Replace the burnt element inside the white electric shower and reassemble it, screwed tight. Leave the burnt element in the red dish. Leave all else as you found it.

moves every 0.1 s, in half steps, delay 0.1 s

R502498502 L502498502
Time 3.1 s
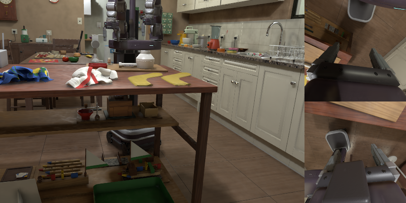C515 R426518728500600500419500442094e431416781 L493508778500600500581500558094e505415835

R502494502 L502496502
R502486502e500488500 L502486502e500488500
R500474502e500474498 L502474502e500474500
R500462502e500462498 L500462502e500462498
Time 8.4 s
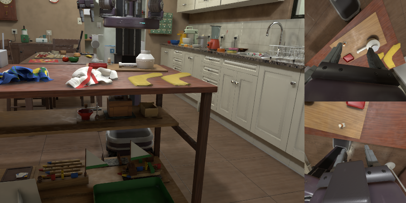C515 R396489684515599495420509441056e401379733 L466474702500600501579501439076e490376755

R576548435489456484500 L535540442498588498500
R577550437489456484500 L533542440498590498500
R571546440488454482500 L531544441498588500500
R566542445488452482500 L531548443498588500500
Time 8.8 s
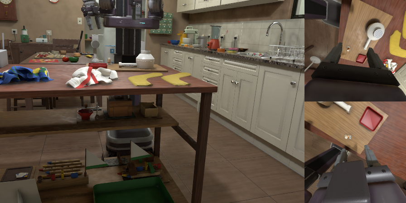C515 R411500670527596495444512418056e403390718 L472483689500600501527501404076e490383743

R560538455486450480500 L530550447498588500500
R554536464486448480500 L528552449498588500500
R557542468486450482500 L528554449498588500500
R563550467489456484500 L527556452498588500500
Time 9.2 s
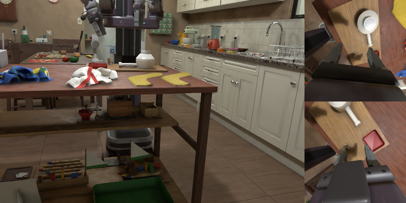C515 R422508661539592499474511404056e405402707 L477493679500600501472501404076e491392731

R567562468491466488500 L525560454498588500500
R570572471492474489500 L526562456498588500500
R572580481492478491500 L522564461498588500500
R567580490492478491500 L519564465498584500500
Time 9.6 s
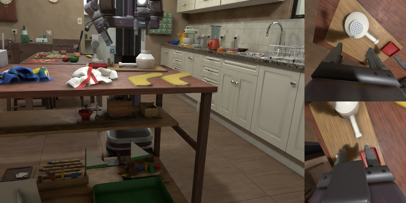C515 R437523653547588506503505400056e410418697 L483507668500600502416501447076e493404721

R559576498494480493500 L515562474498566500500
R550568504494484493500 L512556479498546500500
R538554508495488495500 L509546486498526500500
R526538509495490497500 L506534491
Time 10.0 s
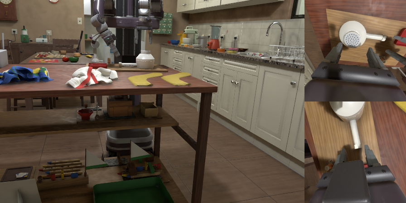C515 R448538653550586510517502401056e416434692 L486520662500600501401500487076e494416715

R513520505497494496500 L504518497
L500506502
R502498502
hold
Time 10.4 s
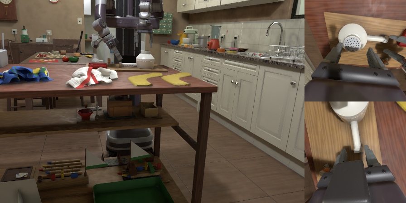C515 R451542653552585511520500402056e418440692 L487524661500600501401500489076e495421713

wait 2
L503496504
R501496504
R501496506
hold
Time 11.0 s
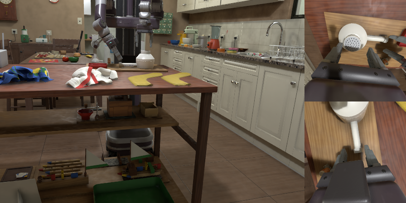C515 R451542653552585511520500402056e418440692 L487524661500600501401500489076e495420713

L501498504
hold
R512504500 L507504503498500500494
R530514498 L514514499498498500500
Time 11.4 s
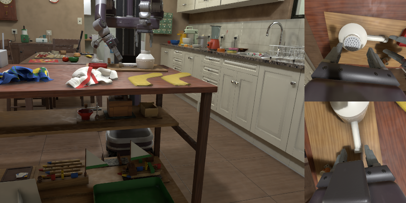C515 R451542654552585511520500402056e418440692 L487524661500600501401500489074e495420713

R543528499498500502500 L518526498500496500500
R545540501 L512536498500496500500
R538542504 L506536499
R526536507 L500528502
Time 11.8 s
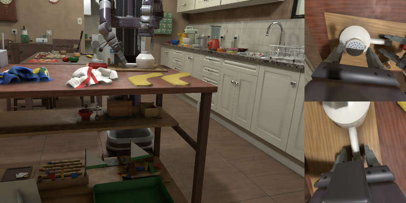C515 R459549653551586511520500402056e423446692 L489530660500600501401500486070e496424711

R516522507 L501516504
R507510505 L499506504
hold
L500498502
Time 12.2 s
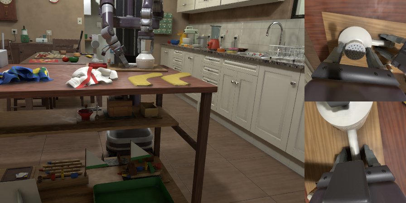C515 R462554654551585510520500402056e425451692 L489533660500600500401500486070e496427711

hold
R501498504500500500460 L502498502500500500460
R501498504500500500460 L500498502500500500460
R501498504500500500461 L500498502500500500460
L500498502500500500490
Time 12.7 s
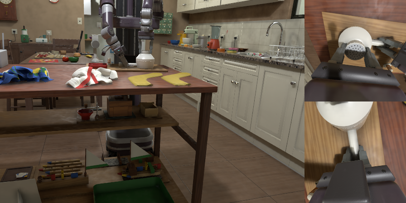C515 R462554654551585510520500402025e425451692 L489533660500600500401500486057e496427711

L500498502500492500490
L500498502500480500490
L501498504500462500500
L501498504498442500500
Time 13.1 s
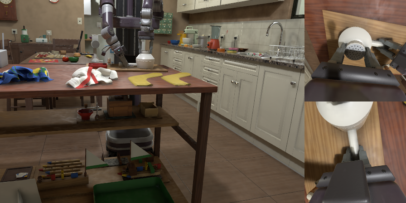C515 R462554653551585511521500402026e425451692 L489533660500600501402500479058e496428710

L499498504498422500500
L498496502500406500500
L498496502500392500500
L498498502500388500500
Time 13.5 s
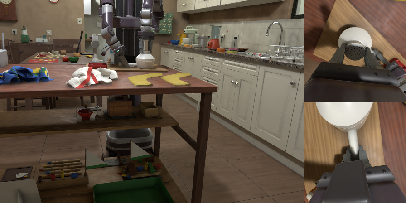C515 R462554654551585511521500402026e425451692 L490533660500600500430501429057e496427711

L498498502498390500500
L498498502498394502500
L498498500498394502500
L498498500500392502500
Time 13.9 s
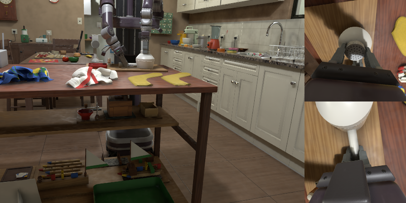C515 R462554654551585510520500402026e425451692 L490533661500600500501500400057e496427711

L498498498498392500500
L498498498498392500500
L498498498498392500500
L498498498498392500500
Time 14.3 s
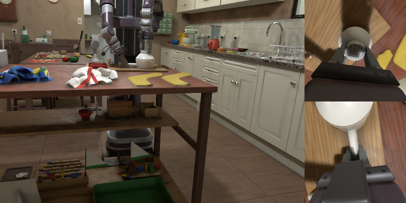C515 R462554654551585510520500402026e425451692 L490533661501600501571500430057e496428711

L498498498498392500500
L500498498496392501500
L500498498496394501500
L500498498498394500500
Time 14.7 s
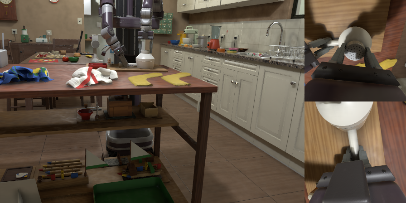C515 R462554654551585511520500402026e425451692 L489533661500600501600500500057e496428711

L502498498498392500500
L502498498498392500500
L502498500498394500500
L504498499498394500500
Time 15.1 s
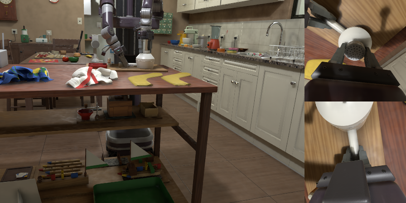C515 R462553654551586511520500402026e426451692 L489533661500600501571499570057e496428711

R500498502 L504498499498392500500
L504498499498392500500
L504498501498392500500
L504496501498392500500
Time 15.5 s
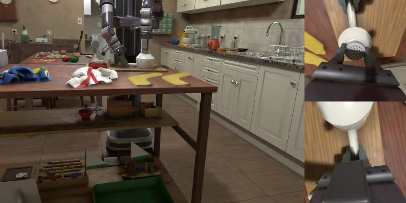C515 R462553654551586510520500402026e426451692 L489533660500600501501499600057e496428711

L504496501498394500500
L505496503498392500500
L505496503498392500500
L505496503500392500500
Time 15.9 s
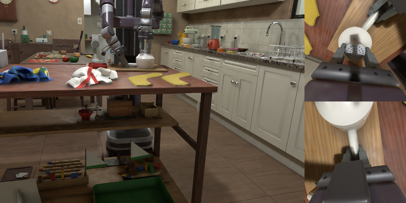C515 R462553654551586510521499402026e426451692 L489533660500600500431500572057e496427711

L503496505500416500500
L503496505500458498500
hold
L503498504500498500500
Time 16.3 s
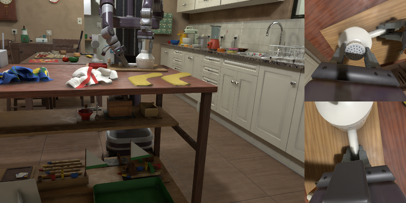C515 R462554654551585510521499402026e425451692 L489533660500600500405500532057e496427711

hold
hold
L501498506500502498510
hold
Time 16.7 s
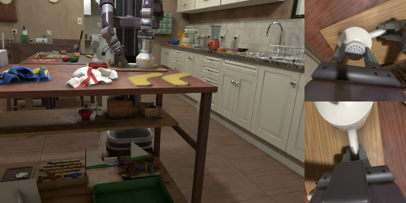C515 R462554654551586510521500402026e426451692 L489533660500600500405500531061e496428711

hold
hold
L500498500500524500500
L500498502500570500500
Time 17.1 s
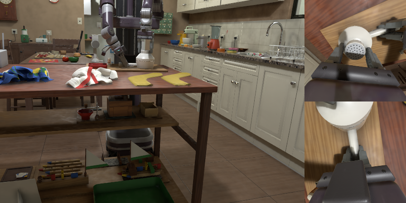C515 R462554654551586510520500402026e425451692 L489533661501600500406500533067e496427711

L500498502500604500500
L501496504500614500500
L500498502500614500500
L500498502500614500500
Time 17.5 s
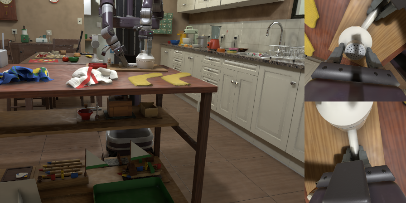C515 R462554654551586510520500402026e425451692 L489532660500600500451500587067e496427711

L501498504500616500500
L501498504500616500500
L501498504502616500500
L500498502502616500500
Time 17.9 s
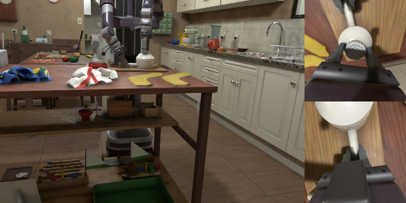C515 R462554654551586510520500402026e425451692 L489533661500600500532500595067e496427711

L500498502500616500500
L501498504500614500500
L501498504500616500500
L500498502500616500500
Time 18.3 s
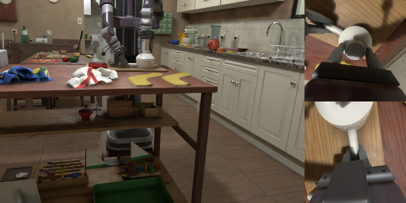C515 R462554654551586510520500402026e425451692 L489532661500600500592500540067e496427711

L500498502500616500500
L500498502500614498500
L500498502500614498500
L500498502500616500500
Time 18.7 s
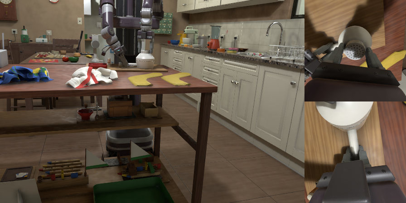C515 R462554654551586510520500402026e425451692 L489533661500600500591500459067e496427711

L500498502500592500500
L500498502500546500500
L500498502500512500500
hold
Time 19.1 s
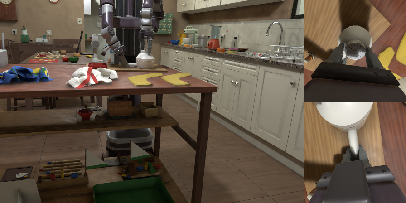C515 R462554654551586510520500402026e425451692 L489533660500600500558500419067e496427711

hold
L501498504500500500460
L501498504500500500460
L500498502500500500460
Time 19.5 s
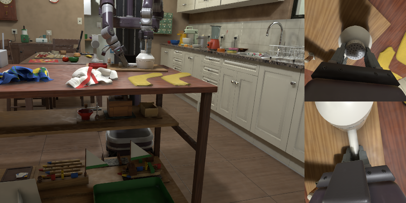C515 R462554654551586510520500402026e425451692 L489533661500600500558500419057e496427711

L500498502500500500490
L500496502500474500490
L500496502500430500490
L500496502500398500500
L500496502498386500500
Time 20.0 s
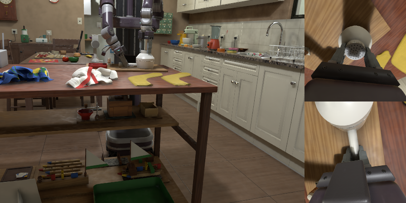C515 R462554654551585510520500402026e425451692 L489533660500600500575500434057e496428711

L500496502498386500500
L502496502498386500500
L500496502498384500500
L500496502498384500500
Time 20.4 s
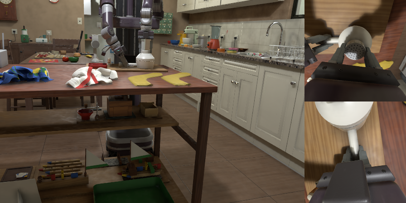C515 R462554654551585510520500402026e425451692 L489532660500600500599500510057e496428712

L500496502498386500500
L500496502498384500500
L500496502498386500500
L500496502498384500500
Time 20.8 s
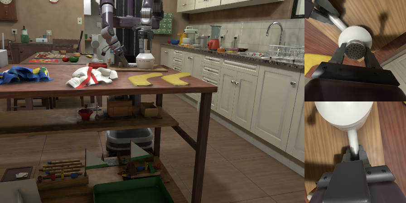C515 R462554654551586510520500402026e425451692 L489532661501600500559499581057e496428712

L500496502498384500500
L502496502498384500500
L502496502498384500500
L500496502498384500500
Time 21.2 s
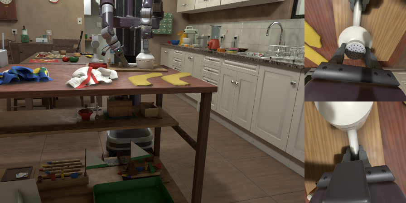C515 R462554654551586510520500402026e425451692 L489532661500600501480499598057e496428712

L500496502498384500500
L500496502498384500500
L500496502498408500500
L500496502498454500500
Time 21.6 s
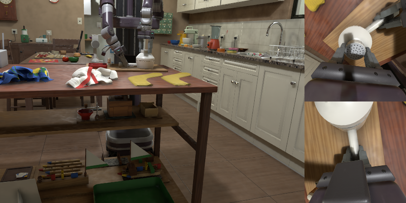C515 R462554654551586510520500402026e425451692 L489532661500600501413500550057e496428712

hold
hold
L500498502500500498510
hold
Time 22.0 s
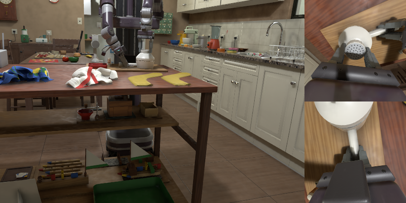C515 R462554654551585510520500402026e425451692 L489532661500600500405500532057e496427712

L501498504500500500500
hold
L500498502500508500500
L500498502500546500500
